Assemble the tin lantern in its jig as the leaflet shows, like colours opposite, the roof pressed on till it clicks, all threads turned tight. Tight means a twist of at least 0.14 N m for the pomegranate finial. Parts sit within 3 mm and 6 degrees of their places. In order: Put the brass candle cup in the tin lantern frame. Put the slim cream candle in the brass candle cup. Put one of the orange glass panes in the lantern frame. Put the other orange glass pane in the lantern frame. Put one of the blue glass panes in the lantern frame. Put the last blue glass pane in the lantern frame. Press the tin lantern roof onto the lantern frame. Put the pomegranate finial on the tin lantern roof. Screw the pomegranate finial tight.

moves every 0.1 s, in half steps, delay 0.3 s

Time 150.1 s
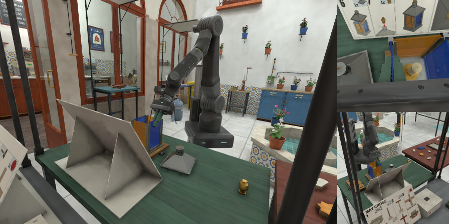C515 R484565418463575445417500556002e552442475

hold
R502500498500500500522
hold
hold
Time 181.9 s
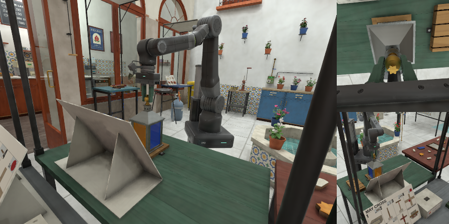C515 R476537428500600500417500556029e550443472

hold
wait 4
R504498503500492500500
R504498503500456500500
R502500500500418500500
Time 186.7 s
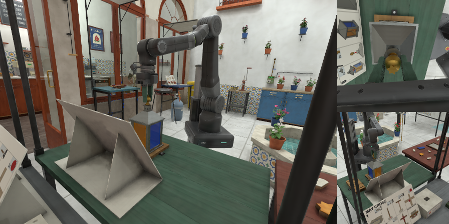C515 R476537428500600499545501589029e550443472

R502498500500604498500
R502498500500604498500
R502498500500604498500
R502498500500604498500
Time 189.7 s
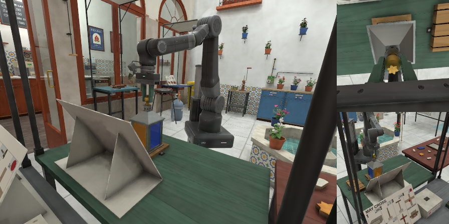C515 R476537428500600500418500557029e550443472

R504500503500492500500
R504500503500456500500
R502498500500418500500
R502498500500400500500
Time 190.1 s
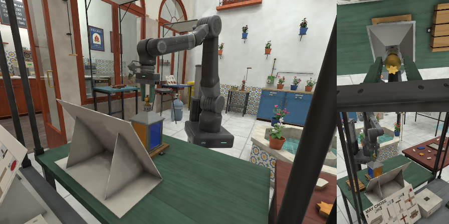C515 R476537428500600499418500557040e550443472

R502498500500398500500
R502500500500398500500
R502500500500396502500
R504498501500396502500
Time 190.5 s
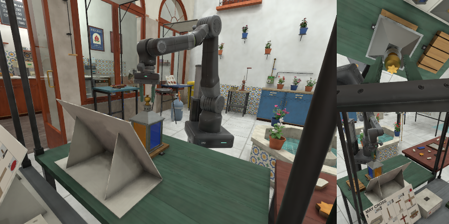C515 R476537428501600500400501499040e550443472

R504498501500398500500
R502498500500398500500
R500500500500396500500
R502498500500396500500
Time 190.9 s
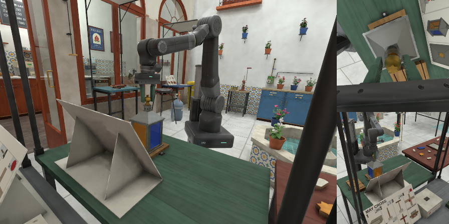C515 R477537428500600500429500429040e550443472

R502498500500398500500
R504498501500398500500
R504500503500396500500
R502500500500396500500
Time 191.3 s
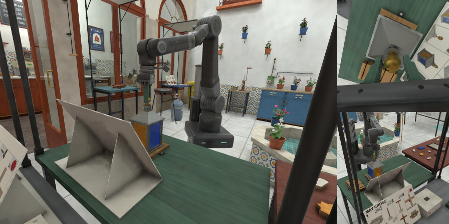C515 R476537428500600500500500400040e550443472

R502498500500398500500
R502498500500398500500
R502498500500396502500
R502500500500396502500
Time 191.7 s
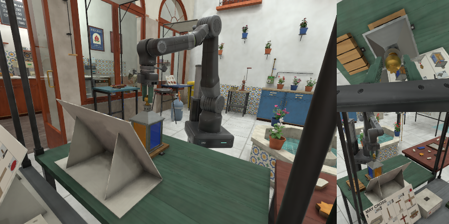C515 R476537428500600500570500429040e550443472

R504498501500396500500
R502498500500398500500
R502498500500398500500
R502500502500396500500
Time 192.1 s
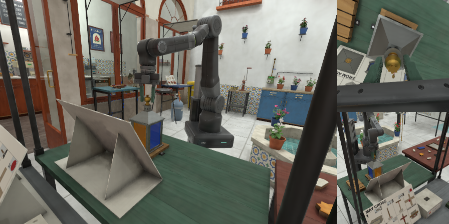C515 R476537428500600500600500499040e550443472

R502500502500396500500
R502498500500398500500
R504498501498398502500
R504498501498396502500
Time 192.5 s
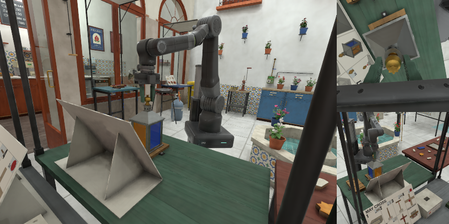C515 R476537428501600500572500569040e550443472

R502498500500404500460
R500500500500440500500
R502500500
hold
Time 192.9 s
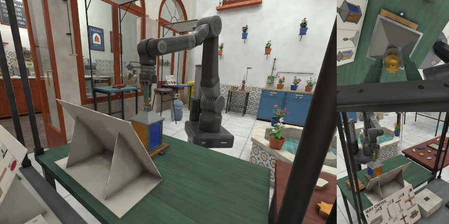C515 R477537428500600499503501600040e550443472

hold
R504498501500500500500
R504498501500506500500
R504498501500544500500
R504498501500582500500
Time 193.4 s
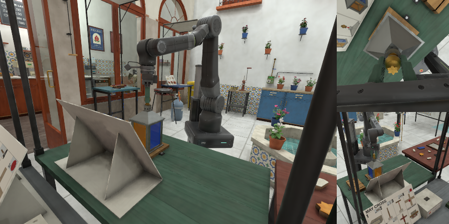C515 R476537428500600499486501599029e550443472

R504498501500600500500
R502498500500604500500
R502498500500604498500
R502498500500604498500
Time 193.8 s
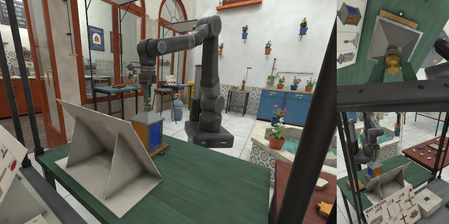C515 R476537428500600499526501597029e550443472

R502498500500604500500
R502498498500604498500
R502498498500604498500
R502498500500604498500
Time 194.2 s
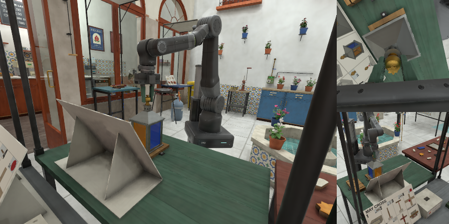C515 R476537428500600499587500550029e550443472

R502498500500604498500
R502498500500602498500
R502498500500602498500
R502498500500604498500
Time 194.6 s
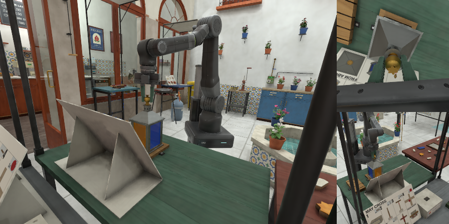C515 R476537428500600500597500474029e550443472

R502498500498604500500
R502498500498604500500
R500498500500602500500
R500498500500602500500
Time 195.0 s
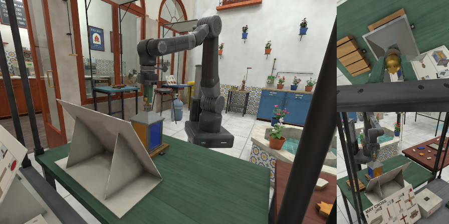C515 R477537428500600500551500414029e550443472

R500498500498604500500
R502498500498604500500
R502498500500604500500
R500498500500604500500
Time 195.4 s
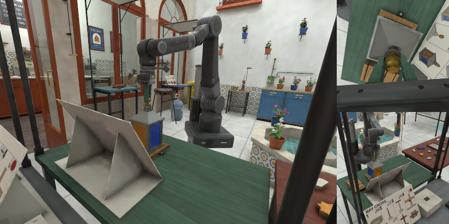C515 R477537428500600500476500403029e550443472

R502498502500602500500
R502498502500602500500
R502498502500604500500
R502498502500604500500
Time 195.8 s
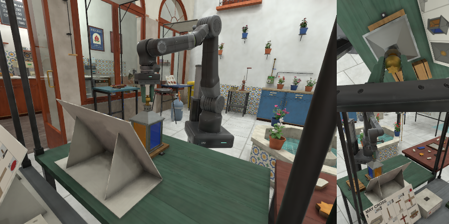C515 R476537428501600500414500448029e550443472

R502498502500602500500
R502498502500596500500
R502498502500560500500
R502498502500522500500
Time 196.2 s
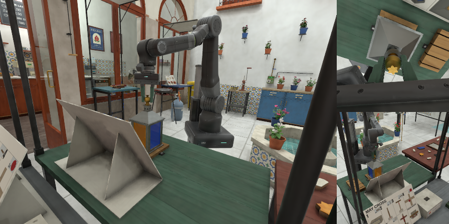C515 R476537428500600499401500514029e550443472

hold
hold
R504498501500498500511
hold
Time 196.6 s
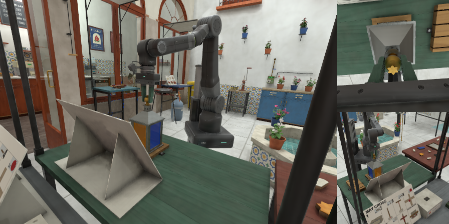C515 R476537428500600499418500557029e550443472

hold
hold
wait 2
R500500500500494500500
R502498502500456500500
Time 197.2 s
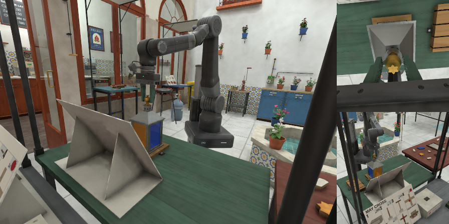C515 R477537428500600499417500556040e550443472

R502498502500416500500
R502498500500400500500
R502500500500396500500
R504500501500396500500
R504498501500396502500
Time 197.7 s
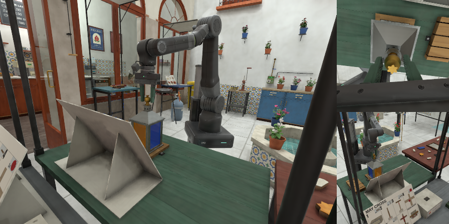C515 R476537428500600500404500527040e550443472

R502498500500396502500
R502498500500396500500
R502500500500396500500
R502500500500396500500
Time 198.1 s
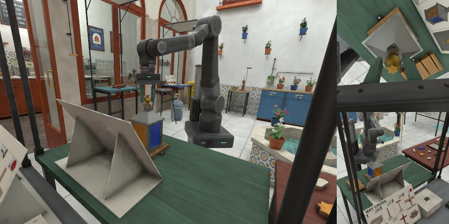C515 R476537428500600500413500451040e550443472

R502498500500396500500
R502498500500396500500
R502498500500394500500
R502498500500394500500
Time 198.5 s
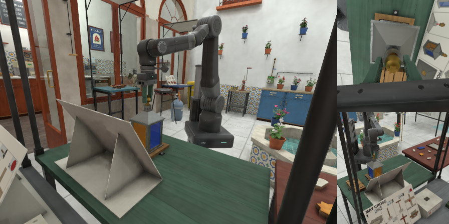C515 R476537428500600500473500404040e550443472

R502500500500396500500
R504500503500396500500
R504498503500396500500
R502498500500396502500
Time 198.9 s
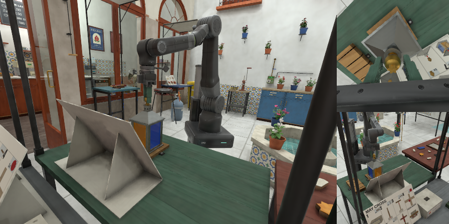C515 R476537428500600500550500413040e550443472

R502498500500396502500
R502498500500396500500
R502498500500396500500
R502500500500396500500
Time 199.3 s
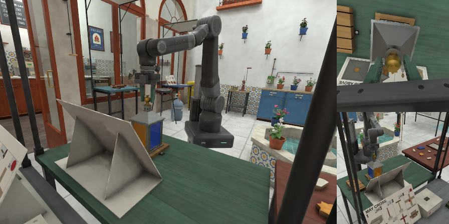C515 R476537428500600500597500474040e550443472

R504500501500396500500
R504498501500396500500
R502498500498396500500
R502498500498396502500
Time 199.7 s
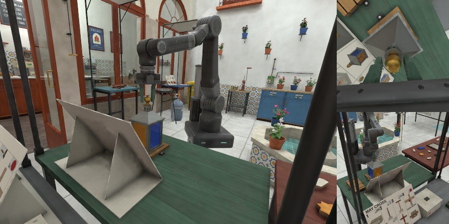C515 R476537428500600500587500550040e550443472

R502500500500396502500
R504498501500402500460
R502498500500438500500
hold
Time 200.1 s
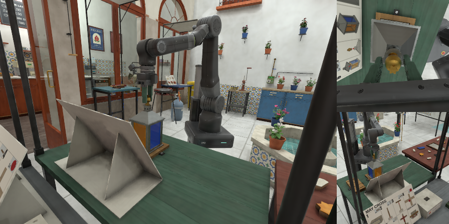C515 R476537428500600499526500597040e550443472

hold
hold
R502500500500500500500
hold
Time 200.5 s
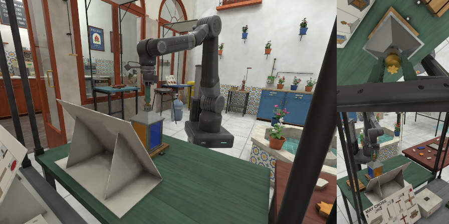C515 R476537428500600500479500598029e550443472

hold
R502500500500544500500
R502500500500586500500
R502500500500602500500
R502500500500602500500
R502500500500602500500
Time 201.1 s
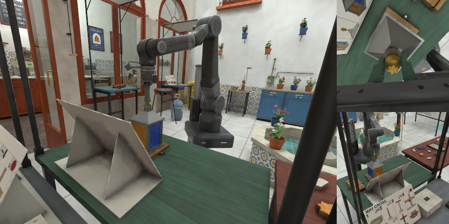C515 R476537428500600500501500600029e550443472

R502500500500604500500
R502500500500604500500
R502500500500602500500
R502500500500602498500
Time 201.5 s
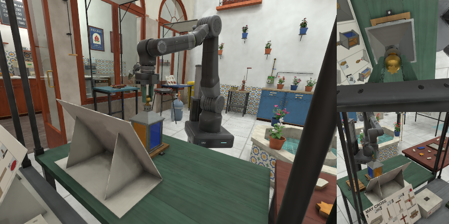C515 R476537428500600499571500571029e550443472

R502500500500604498500
R502500500500604498500
R502500500500604498500
R502500500500602498500
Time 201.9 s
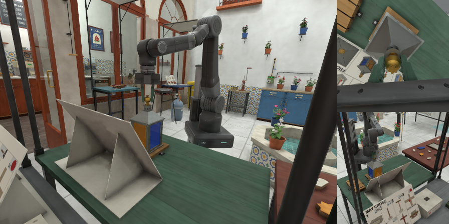C515 R476537428500600500600500501029e550443472

R502500500500602500500
R502500500500604500500
R502500500498604500500
R502500500498604500500
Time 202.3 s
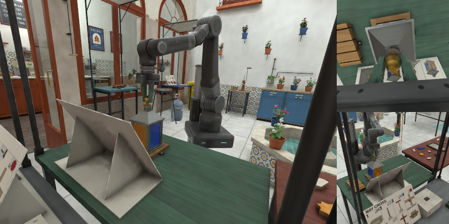C515 R476537428500600500578500438029e550443472

R502500500500602500500
R502500500500602500500
R502500500500604500500
R502500500500604500500
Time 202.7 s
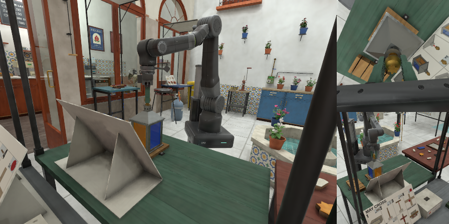C515 R476537428500600500502500400029e550443472

R502500500500602500500
R502500500500602500500
R502500500500604500500
R502500500500604500500
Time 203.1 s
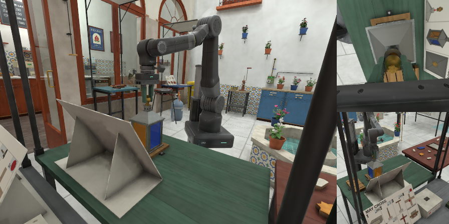C515 R476537428500600500431500427029e550443472

R502500500500604500500
R502500500500604500500
R502500500500598500500
R502500500500562500500
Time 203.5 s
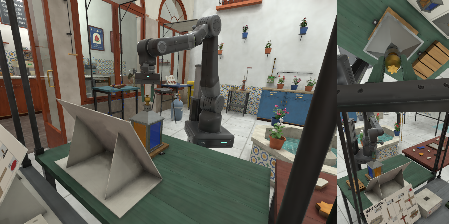C515 R476537428500600500400500496029e550443472

R502500500500524500500
hold
hold
R502498502500502500521
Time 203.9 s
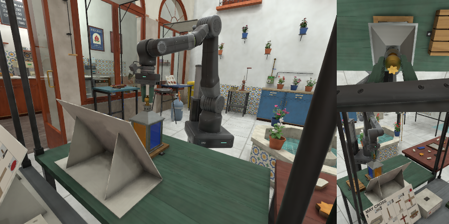C515 R476537428500600500413500549029e550443472

hold
hold
hold
hold
hold
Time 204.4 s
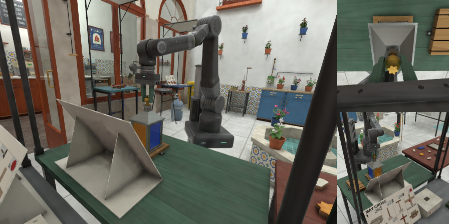C515 R476537428500600500413500550040e550444472

hold
R504500501
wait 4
R502490500
R502480500
R502466500
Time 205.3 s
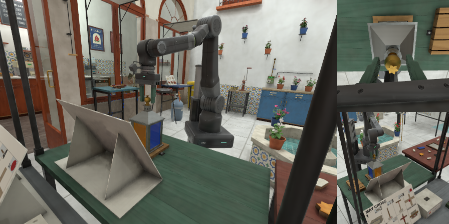C515 R476538428500600500413501550050e550443472

R504454503
R513440509
R521432516500500500540
R533432527
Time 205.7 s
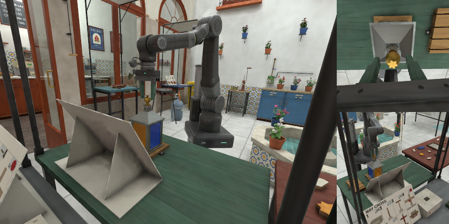C515 R476532428500600500413501550050e551443473

R544438537
R548450538
R543460533
R530472524
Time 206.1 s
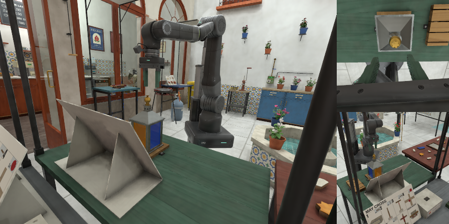C515 R482518432500600500413500550065e558441479

R519484516
R509492508
hold
hold
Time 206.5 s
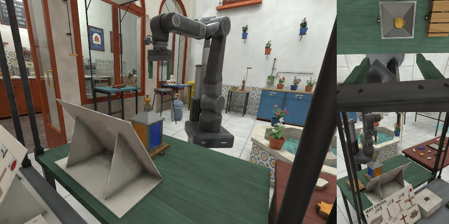C515 R489510439500600499413500550090e567439487

hold
hold
hold
hold
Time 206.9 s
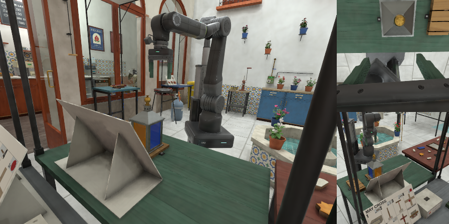C515 R490510439500600500413501550090e568439488

hold
hold
hold
hold
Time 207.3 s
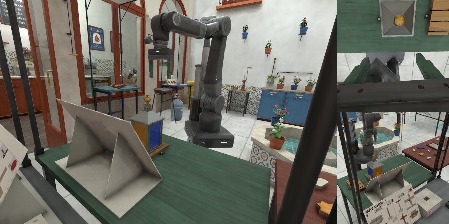C515 R490510439500600500413501550090e568439487

hold
hold
hold
hold
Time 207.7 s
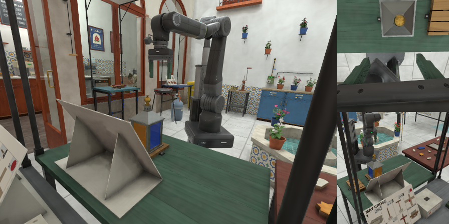C515 R490510439500600500413501550090e568439487

done
